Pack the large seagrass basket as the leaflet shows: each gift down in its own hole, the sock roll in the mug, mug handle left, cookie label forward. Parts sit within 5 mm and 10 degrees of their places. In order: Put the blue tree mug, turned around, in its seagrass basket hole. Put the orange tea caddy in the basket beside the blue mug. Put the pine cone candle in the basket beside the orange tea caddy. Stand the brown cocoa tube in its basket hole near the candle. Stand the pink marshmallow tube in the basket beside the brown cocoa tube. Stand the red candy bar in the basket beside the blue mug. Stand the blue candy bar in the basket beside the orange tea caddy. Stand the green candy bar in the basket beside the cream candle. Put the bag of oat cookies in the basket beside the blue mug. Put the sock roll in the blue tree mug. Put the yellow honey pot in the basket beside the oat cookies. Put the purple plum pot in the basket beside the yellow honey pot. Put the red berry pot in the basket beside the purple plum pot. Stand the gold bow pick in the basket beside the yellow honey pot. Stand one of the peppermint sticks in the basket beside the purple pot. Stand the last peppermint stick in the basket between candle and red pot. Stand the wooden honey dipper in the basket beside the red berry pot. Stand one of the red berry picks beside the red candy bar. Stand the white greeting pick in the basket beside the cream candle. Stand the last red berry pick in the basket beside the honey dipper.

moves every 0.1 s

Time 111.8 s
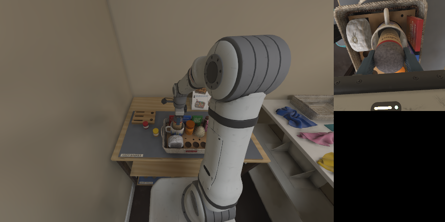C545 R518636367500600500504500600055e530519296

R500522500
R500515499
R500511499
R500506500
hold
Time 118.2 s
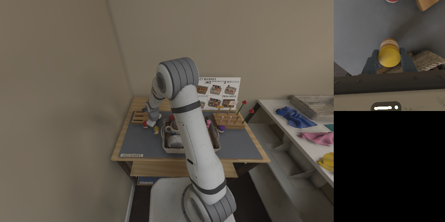C545 R480664372500600500553500585041e507535318

R501460500
R504454497
R508449493500501500500
R517451485500502500500
R526457478500502500500
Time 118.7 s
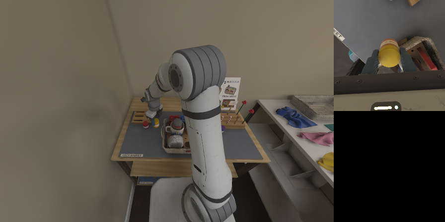C545 R484640369500600500554500584041e516524303

R535469473500502500500
R542479471499503499500
R547489471499504499500
R549496472499504500500
R551501474500503500500
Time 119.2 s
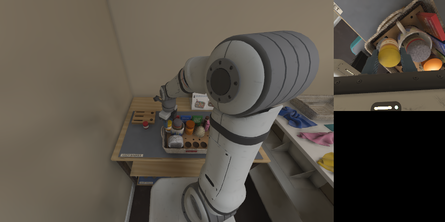C545 R505630353499600500559500581041e529516283

R552505477500503499500
R553509480500503499500
R551513484500503499500
R544519488499503499500
R533525493
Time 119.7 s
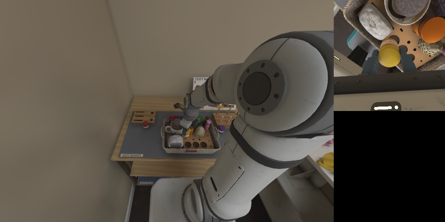C544 R531635343499600500563500577041e534514276

R518532497
R507536499
R501535499
R500530500
R500524500
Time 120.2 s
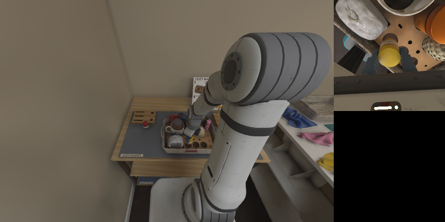C545 R536653342500600499564500577041e535517291

R500518500
R500509500
hold
R500500499
hold
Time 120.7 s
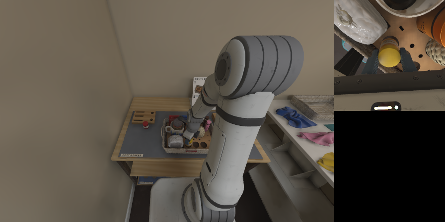C545 R536657343500600500564500577041e535519296

hold
R500503501
R501506501
R501508501
R501507500
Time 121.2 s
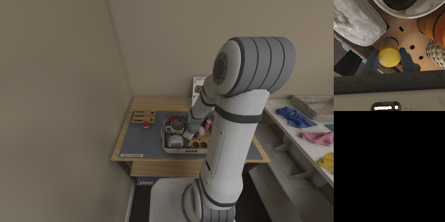C545 R536659343500600500564500577041e535520299

R500507500
R500507500
R500507500
R500507499
R500507500
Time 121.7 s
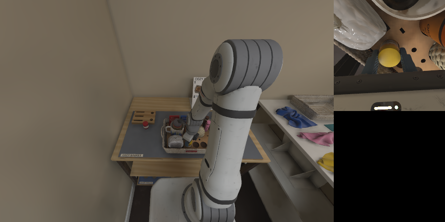C545 R536664343500600500564500577041e535522303

R500506500
R500503500
hold
R500500500
hold
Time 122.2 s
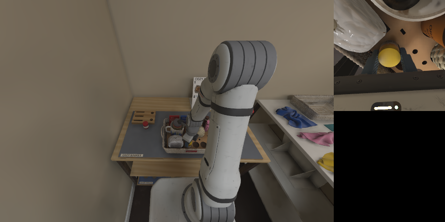C545 R536665343500600500564500577041e535523305

R500500500500500501510
hold
hold
hold
hold
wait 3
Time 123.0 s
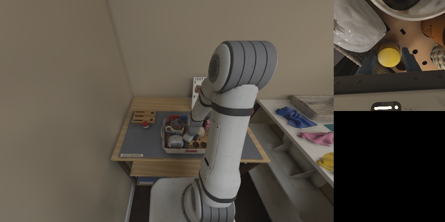C545 R536665343499600500564501577051e536523305

R500494500
R500485500
R500473500
R500465500
R501467500
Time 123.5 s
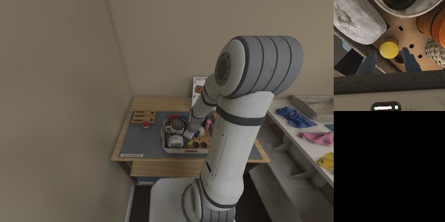C545 R536655343499600500564501577051e536518294

R502474501500501499500
R509481502500503500500
R517485503501506501515
R532489506502511502500
R544492511502515502500
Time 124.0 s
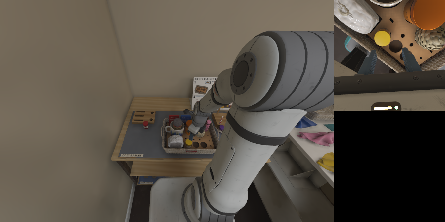C545 R541646344499600501568500573051e538516284

R550495515502517502500
R552498517502518501500
R552500519503519501500
R552501522503519501500
R551503525503519501500
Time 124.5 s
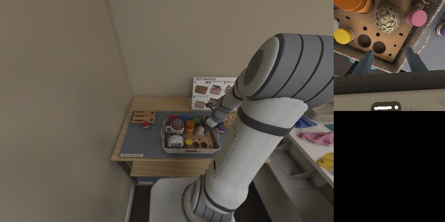C545 R570644353496600507590501544066e547518291

R550505526503519501500
R549506528503519500500
R547508530504519500500
R545511532504518500500
R542515532504517500500
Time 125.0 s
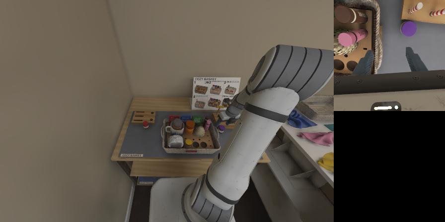C545 R596647367497599514599501512066e561525303

R534519528503514499500
R523522521502510499500
R511523512501506499500
R504524504
R500521500
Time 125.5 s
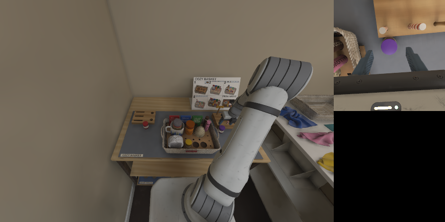C545 R607658376501599517600500496066e570534314

R499516499
R500509500
hold
hold
hold
R499498502500500500488
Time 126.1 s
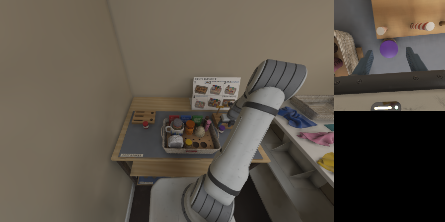C545 R607663376501599517600500496066e571536316

R499498504
hold
hold
hold
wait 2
R500504500
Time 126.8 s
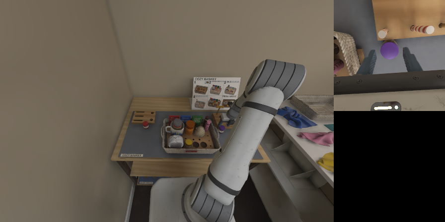C545 R607662377501599517600500496054e571536316

R500510500
R500517500
R500521500
R499519500
R500514500501500500500
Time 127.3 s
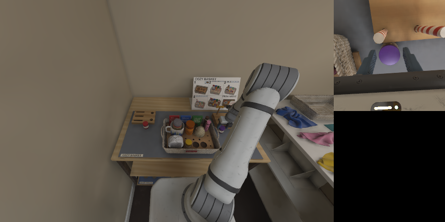C545 R607671378501599517600500496054e574541320

R500507500
hold
hold
R500500500500500500460
R500500499500500500460
R500500499500500500460
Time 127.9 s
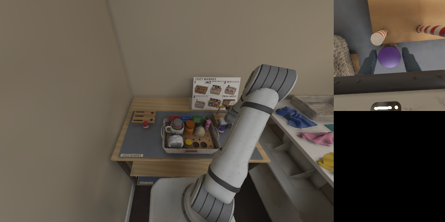C545 R607673377501598518600500496046e574542321

R500500500500500500460
R500500500500500500460
R500500500500500500490
R500500500500500500490
R500500500500500500490
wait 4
R500493500
R500484500
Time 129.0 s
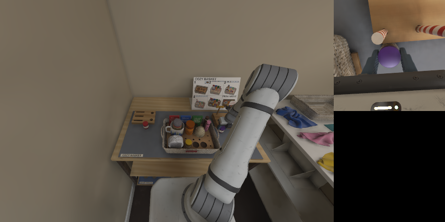C545 R606671377501598518600500496041e574541320

R500470500
R500459500
R501454500
R501454500
R500457501
